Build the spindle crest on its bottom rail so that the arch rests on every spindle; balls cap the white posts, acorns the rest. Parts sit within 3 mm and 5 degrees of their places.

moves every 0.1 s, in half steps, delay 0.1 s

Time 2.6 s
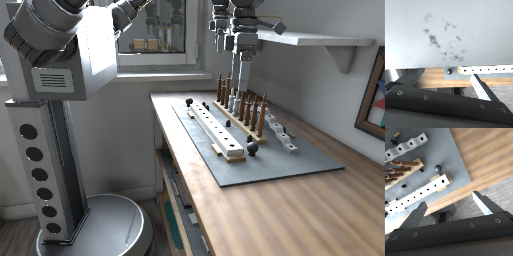C524 R529539410500600500498500400110e474459381 L531533542500600500498500400110e475456571

B500500491
B500500492
B500500494
B500500496
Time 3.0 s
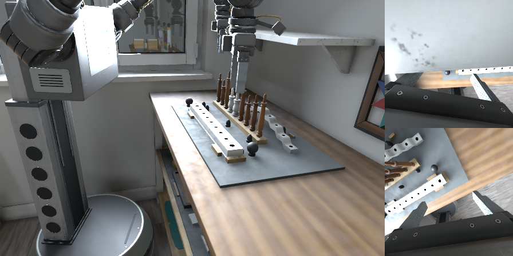C524 R528539407500600500495500400110e472459379 L532533538500600500495500400110e477456569

hold
B500500499
B500500498
B500500497
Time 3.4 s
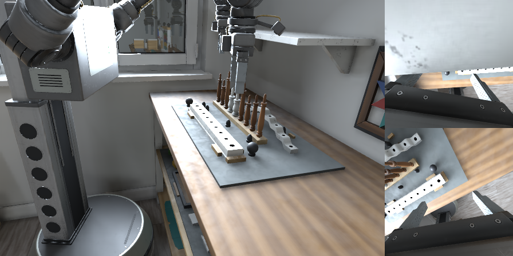C524 R527539406500600500495500400110e472459378 L533533537500600500495500400110e478456568

B500500496
B500500494
B500500492
B500500492
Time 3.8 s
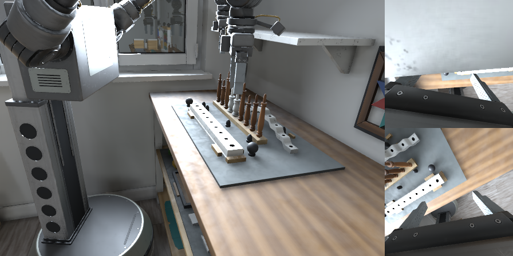C524 R526539404500600500493500400110e470459377 L533533535500600500493500400110e479456567

B500500492
B500500492
B500500492
B500500493
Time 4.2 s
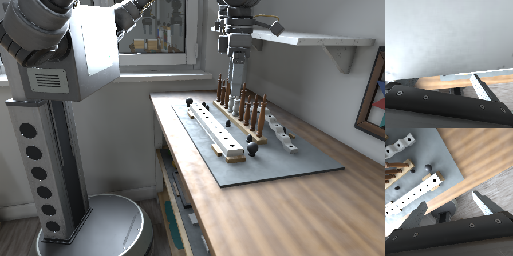C524 R525539400500600500491500400110e468459375 L535533531500600500490500400110e481456564

B500500494
B500500495
B500500497
hold
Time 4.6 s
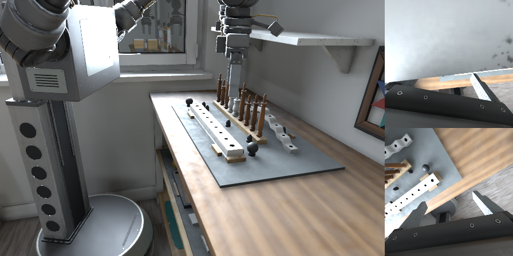C524 R524539399500600500489500401110e466459374 L536533529500600500489500401110e482456563

hold
hold
R500500500 L500500500
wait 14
L471500492
L441500487
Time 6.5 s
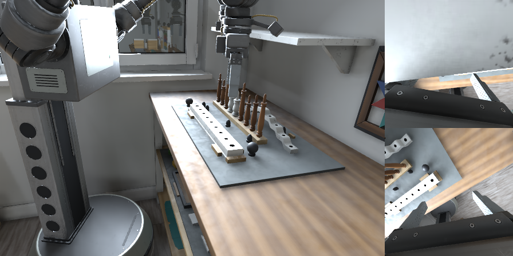C524 R524539399500600500489500401110e466459374 L535533529500600500489500401110e482456564

L427498483
L433498486
L459498489
hold
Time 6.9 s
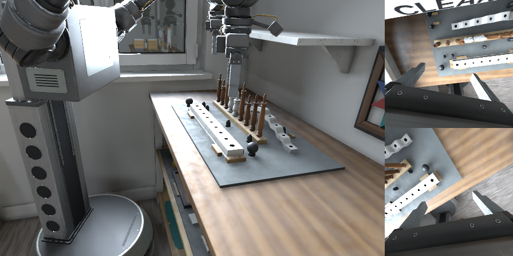C524 R523539399500600500489500401110e466459374 L522533526500600500489500401110e478455571

hold
L500502500
hold
hold
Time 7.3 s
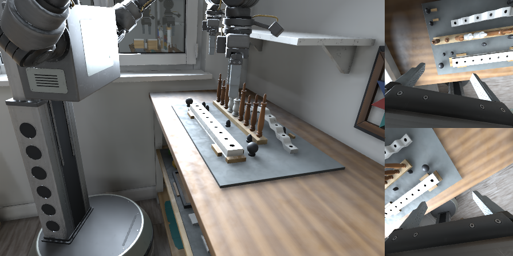C524 R524539399500600500489500401110e466459374 L521533526500600500489500401110e478455571

B500500496
B500500490
B500500481
B500500473
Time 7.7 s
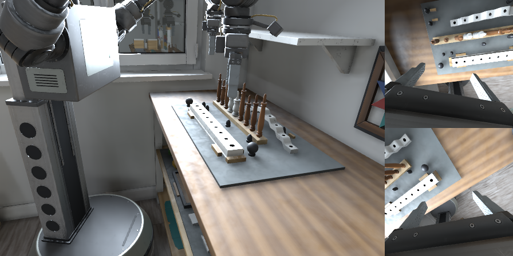C524 R522539395500600500487500401110e463459372 L522533522500600500487500401110e481455568

R498500496 B500500465
L500498498 B500500458
R498500498 B500500451
L500500498 B500500446
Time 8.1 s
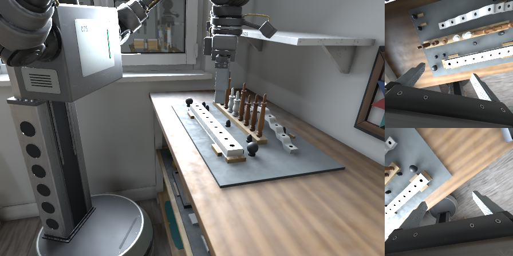C524 R513539382500600500477500403110e451459363 L526533508500600500477500403110e491455556

L498500498 B500500440
B500500434
R498500498 L498498498 B500500428
R496500498 B500500426
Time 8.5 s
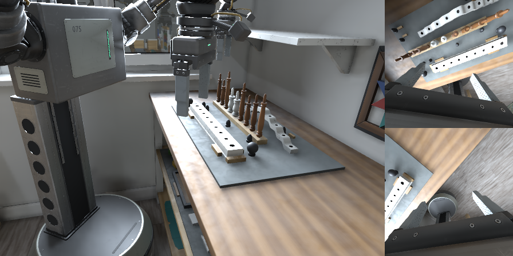C524 R494539361500600500460500408110e428459353 L530533483500600500460500408110e504455535

B500500421
L500500500 B500500418
B500500416
B500500415
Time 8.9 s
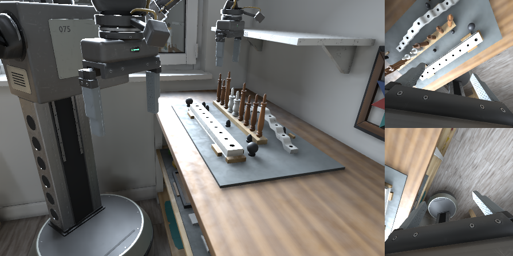C524 R460539337500600500438500422110e398459347 L527533445500600500437500422110e515455506

B500500412
B500500412
L498498500 B500500413
B500500415
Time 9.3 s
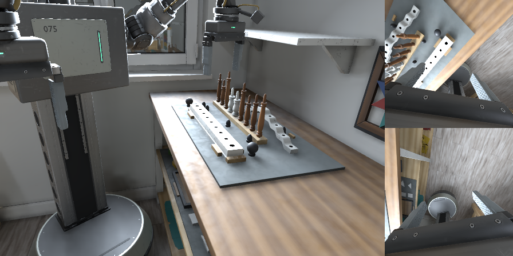C524 R427539324500600500422500438110e365459348 L516533414500600500422500438110e519455472

B500500417
B500500419
B500500423
B500500426
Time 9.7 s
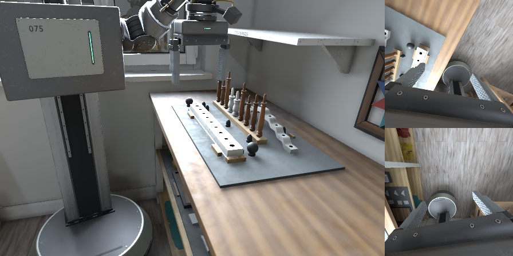C524 R386539319500600500408500461110e336459357 L495533382500600500408500461110e514455441

L500500502 B500500432
B500500438
R502498500 B500500443
B500500450
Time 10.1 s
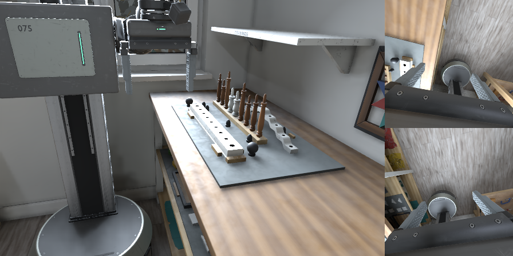C524 R356539322500600500402500479110e315459368 L476533364500600500402500479110e506455418

R502500500 B500500456
L502500500 B500500462
B500500470
L504500502 B500500479
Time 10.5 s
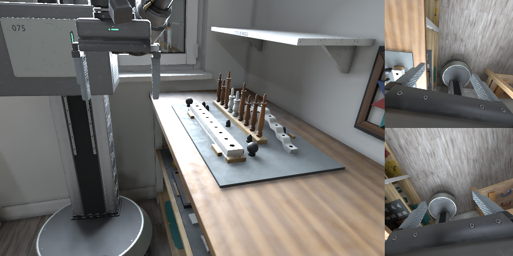C524 R339539326500600500401500490110e303459377 L463533354500600500401500490110e498455405

B500500486
R504498500
B505500499
B515500501
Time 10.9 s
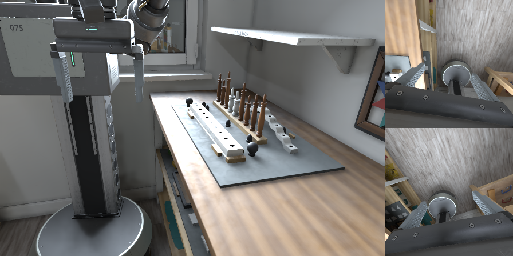C524 R336539327500600500400500492110e301459379 L460533353500600500400500493110e497455402

R500502496 B528500500
L501504492 B540500500
B550500500
B558500499
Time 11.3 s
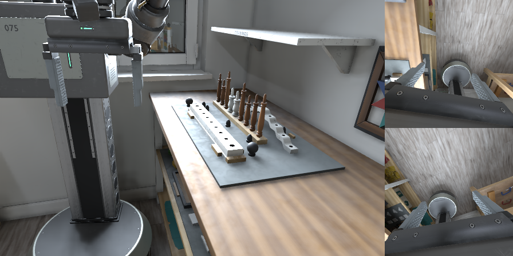C524 R337539312500600500400500492110e302459363 L462533337500600500400500493110e498455387

B564500499
B567500499
B568500500
B566500499
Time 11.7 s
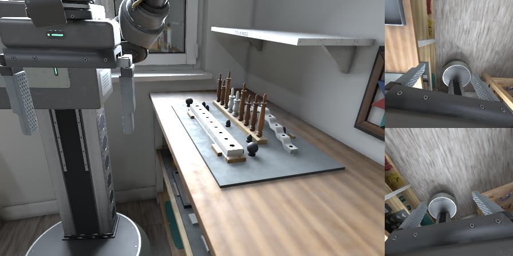C524 R339539288500600500400500493110e304459336 L463533313500600500400500493110e500455360

B564500499
B557500499
B549500500
B540500500
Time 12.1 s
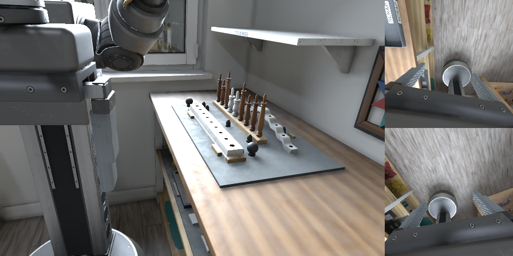C524 R340539262500600501400500493110e306459312 L465533287500600500400500493110e502455335

B529500500
B516500500
B505500501
B500500505
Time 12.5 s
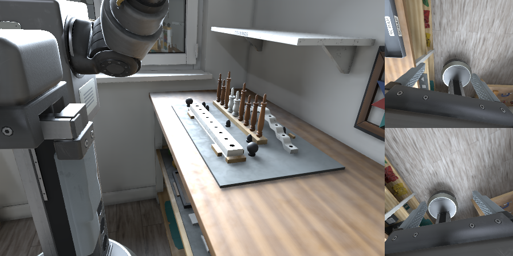C524 R341540251500600501400500493110e306459304 L466533276500600501400500493110e502455327

B499500512
B499500520
R504502497 B500500528
L504502498 B500500534
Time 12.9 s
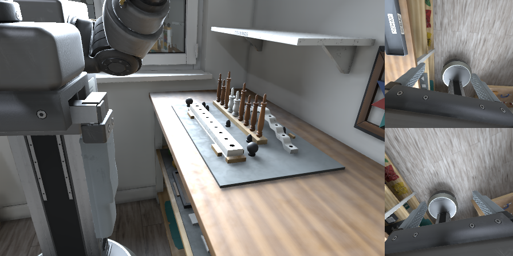C524 R349539250500600500401500488110e311459300 L472533281500600500401500488110e506455333

B500500540
B500500546
B500500553
R502500500 B500500558
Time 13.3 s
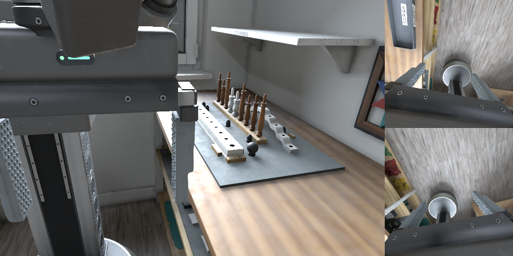C524 R366539246500600500403500477110e325459290 L484533291500600500403500477110e514455349

L502500500 B500500563
L502500502 B500500568
R502498500 B500500572
B500500577
